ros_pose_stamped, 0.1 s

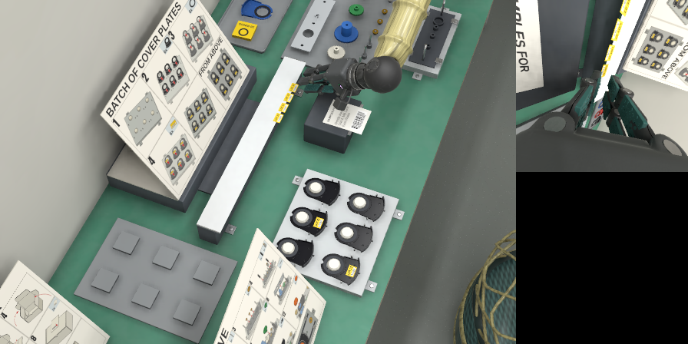R 718 -390 103, 68 -44 -59, 54 -25 80, 15. Base. Camera 828 912 1716, 2 -54 -84, -100 3 -4
pose: {position: {x: 0.7183, y: -0.3900, z: 0.1027}, orientation: {x: 0.765, y: 0.457, z: 0.198, w: 0.407}}
gripper: {position: 0.0151}
base: {forward: 0.0000, left: 0.0000, turn_left: 0.000}

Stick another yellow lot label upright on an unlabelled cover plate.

pose: {position: {x: 0.7296, y: -0.3950, z: 0.0903}, orientation: {x: 0.765, y: 0.458, z: 0.199, w: 0.407}}
